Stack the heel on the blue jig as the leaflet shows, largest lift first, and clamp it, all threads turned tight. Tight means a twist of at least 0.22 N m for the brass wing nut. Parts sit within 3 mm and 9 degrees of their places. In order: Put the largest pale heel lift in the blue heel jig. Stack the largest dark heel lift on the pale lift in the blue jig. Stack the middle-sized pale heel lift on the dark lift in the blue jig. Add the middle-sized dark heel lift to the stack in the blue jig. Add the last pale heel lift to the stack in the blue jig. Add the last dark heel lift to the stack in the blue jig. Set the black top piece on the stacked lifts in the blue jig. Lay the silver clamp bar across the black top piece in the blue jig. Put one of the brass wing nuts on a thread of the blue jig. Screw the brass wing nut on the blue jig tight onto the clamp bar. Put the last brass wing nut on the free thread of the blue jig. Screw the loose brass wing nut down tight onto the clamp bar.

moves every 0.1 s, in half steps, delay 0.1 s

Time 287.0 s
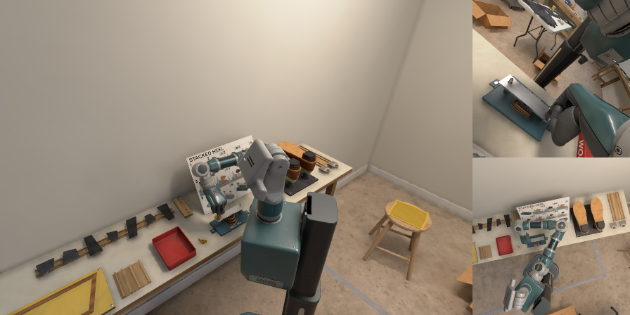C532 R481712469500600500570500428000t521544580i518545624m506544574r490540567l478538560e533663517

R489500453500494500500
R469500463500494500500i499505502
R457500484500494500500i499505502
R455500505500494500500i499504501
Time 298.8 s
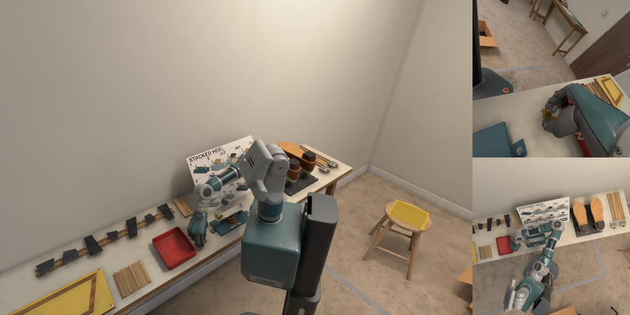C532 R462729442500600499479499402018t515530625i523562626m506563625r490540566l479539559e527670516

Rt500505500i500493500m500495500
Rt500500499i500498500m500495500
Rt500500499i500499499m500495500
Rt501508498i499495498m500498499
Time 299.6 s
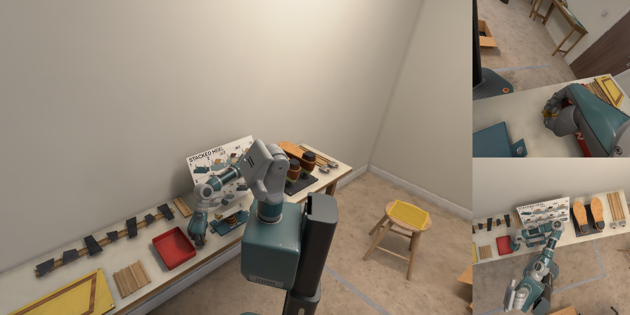C532 R462729442500600499479499402009t514534624i524557626m506559625r490540563l479539557e527670516

R501452498r500500497l501501498
R504424502i498489496m499492496l500500498
R517402515500494500500t504516495r500500497l500500498
R538396536500486500500i497489496l500500498
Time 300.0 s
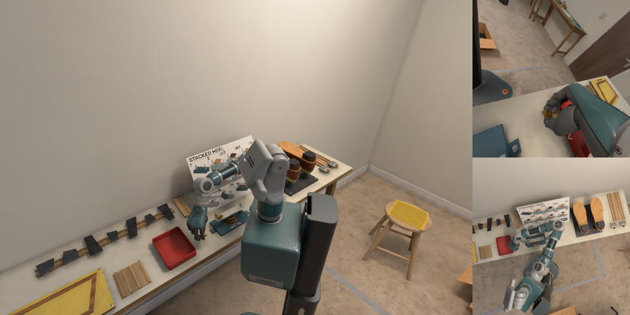C532 R462718443500600499479499402008t514534624i525557626m506559625r490540561l479540555e528668516

R559412557500478500500t504519493i497488495m500491496r500501497l500501498
R579440576500470500500t505521492i496487495m500490496l500501498
R592468586500466500500r500501498
R596484592501464498500r500501499l500501499
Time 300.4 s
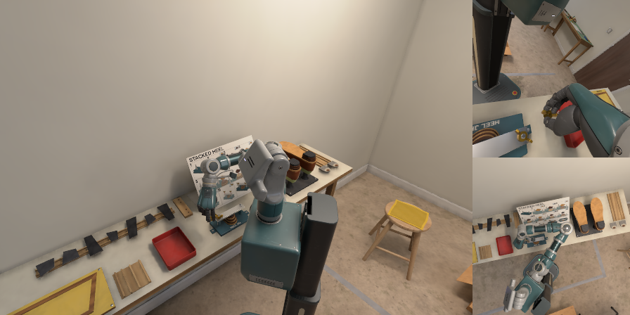C532 R475703455499600500495500400008t514534624i524557626m506558625r490541557l478541552e542660516

R596494592501464498500r500501499l500501499
R594496591499464497500e590470470
R590504585499466497500e579480469
R581512576501468498500r499501499
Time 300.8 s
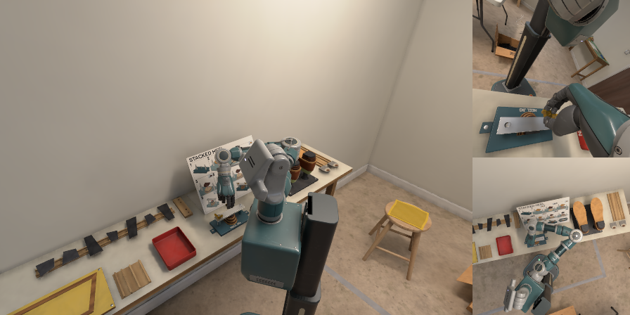C532 R494702474500600499520500402008t515535624i524557626m506558625r490542556l478542551e562652511

R561520558501476498500
R538526536501486498500
R517524515501492498500
R505514503
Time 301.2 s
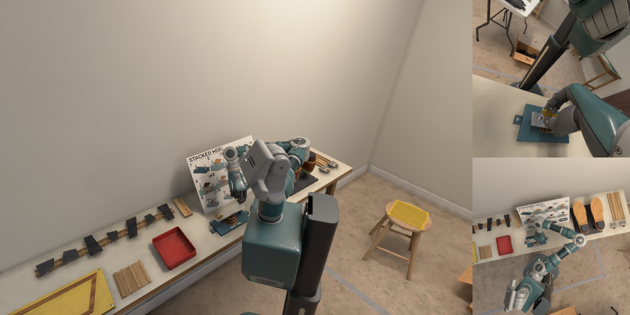C532 R505706484500600499533500406008t515535624i524557626m506558625r489542556l478542551e572649506

hold
hold
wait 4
R498502504
R496506509
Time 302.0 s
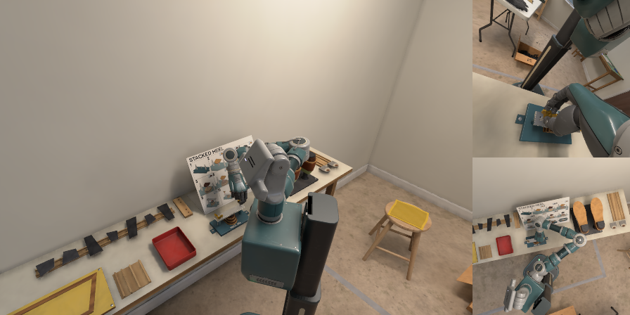C532 R505707484500600500534500406008t515535624i524557626m506558625r489542556l478542551e572649506

R497506507
R499506502
R500506496
R499508493
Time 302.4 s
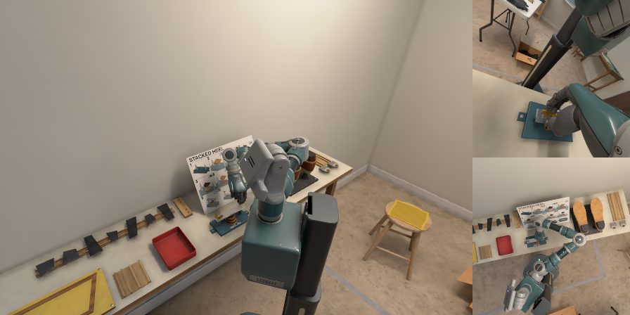C532 R504708486500600500534500406008t515535624i524557626m506558625r489542556l478542551e571649507

R498508495
R499506497
R500504500
hold
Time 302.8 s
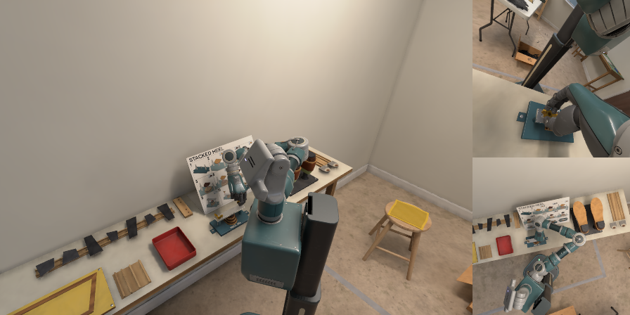C532 R504709485501600500534499406008t515535624i524557626m506558625r489542556l478542551e571649507

hold
hold
R500506500
R500512500
R500516500
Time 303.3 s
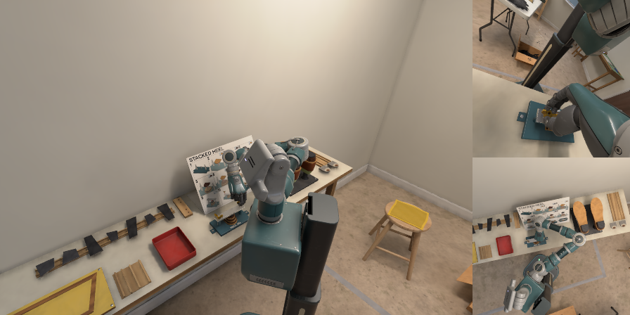C532 R504711485500600500534499406008t515535624i524557626m506558625r489542556l478542551e570649507

R500512500500504500500
R500508500500516500500t503520493i497485494m500490495r500501500
R500502500502532501500
R500502500502554501500
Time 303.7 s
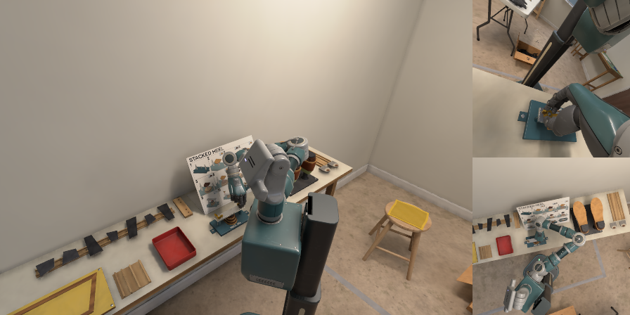C532 R504712485501600499531499405008t515535624i524557626m506558625r489543556l478542551e571649507

R502500501502572501500
R502500501502580501500e565480453
R502500501502576501500
R499498502500552500500
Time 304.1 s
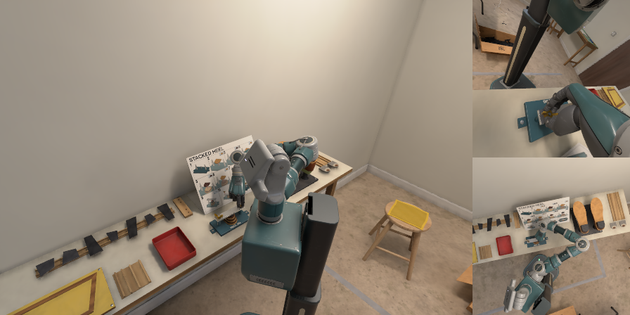C532 R505712485500600500488500401008t514535624i524556626m506559625r490543556l478542551e581645500

Rt506520493i497487495m499488494
R499500502
hold
hold
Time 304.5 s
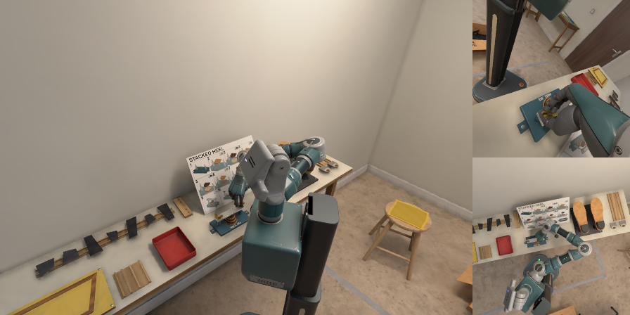C532 R505712485500600499466499406007t514535624i525556626m506559625r490543556l478542551e586643496

Rt503510497i498493497m500494497
Rt499500500i499500500m500499500
Rt500499500i500501500m500501500
Rt500498500i500501500m500501500
Rt501498500i500501500m500502500
Rt500497500i500502500m500502500
Rt500494500i499510499m500507499r500498503l501498502
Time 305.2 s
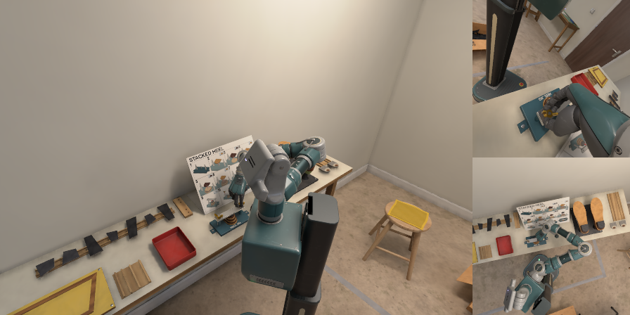C532 R505712486500600499466499406013t514533624i525559626m506562626r490543556l478542551e586643496

Rt501495500m500507499r500497504l501498503
Rt501497500i499507499m500505500r500498507l501498506
Ri499500500m500499500
R499498497r500499503l500499503
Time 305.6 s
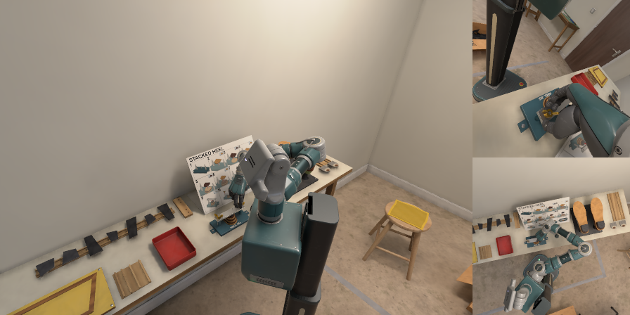C532 R505712486500600499466499406026t515528624i524569625m506569625r490540560l479540554e586643496

Rr500500502l500500502
R499492497i500499500r500500502
R499482497r500500502l501500502
R500472496r500500502
